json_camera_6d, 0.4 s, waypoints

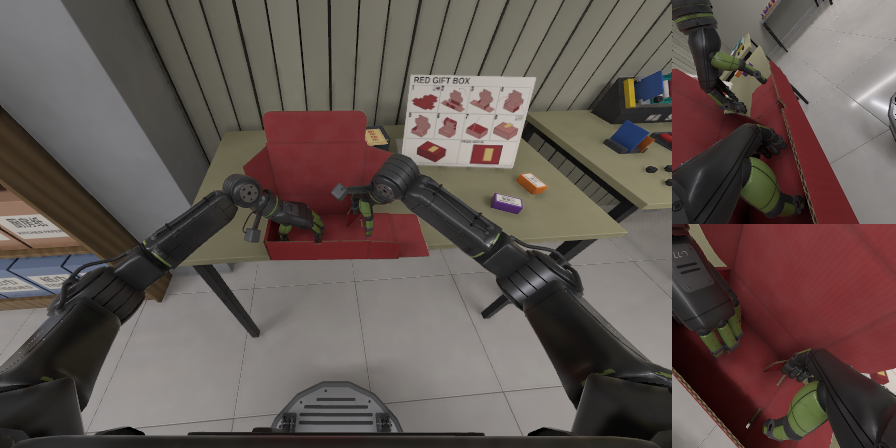R 71 -10 645, 2 73 69, -26 -66 71, 70, tips 15 4 125, 21 89 126, 4 89 125, -12 90 122, -28 92 108. L -96 40 676, -1 57 82, -99 11 -9, 70, tips 15 -4 124, 21 -90 125, 4 -89 125, -12 -89 122, -28 -91 108. Base. Head 0 49. Camera 1332, 0 -66 -75
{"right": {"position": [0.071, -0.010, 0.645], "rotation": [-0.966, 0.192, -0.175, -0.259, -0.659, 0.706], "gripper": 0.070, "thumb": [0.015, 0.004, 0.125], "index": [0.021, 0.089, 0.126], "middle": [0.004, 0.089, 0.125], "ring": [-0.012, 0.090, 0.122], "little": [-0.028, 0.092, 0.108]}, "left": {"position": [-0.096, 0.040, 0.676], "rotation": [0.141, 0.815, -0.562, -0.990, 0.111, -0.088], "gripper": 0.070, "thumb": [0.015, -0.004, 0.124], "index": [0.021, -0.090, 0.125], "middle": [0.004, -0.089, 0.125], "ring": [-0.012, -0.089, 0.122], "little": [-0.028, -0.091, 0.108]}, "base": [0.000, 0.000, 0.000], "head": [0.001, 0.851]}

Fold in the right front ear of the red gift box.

{"right": {"position": [0.111, 0.003, 0.581], "rotation": [-0.915, 0.298, -0.271, -0.402, -0.638, 0.657], "gripper": 0.070, "thumb": [0.015, 0.004, 0.125], "index": [0.021, 0.089, 0.126], "middle": [0.004, 0.089, 0.125], "ring": [-0.012, 0.090, 0.122], "little": [-0.028, 0.093, 0.108]}, "left": {"position": [-0.097, 0.048, 0.684], "rotation": [0.138, 0.813, -0.566, -0.990, 0.104, -0.091], "gripper": 0.054, "thumb": [0.013, -0.009, 0.125], "index": [0.021, -0.087, 0.126], "middle": [0.004, -0.089, 0.126], "ring": [-0.012, -0.089, 0.122], "little": [-0.028, -0.091, 0.109]}, "base": [0.000, 0.000, 0.000], "head": [0.003, 0.851]}
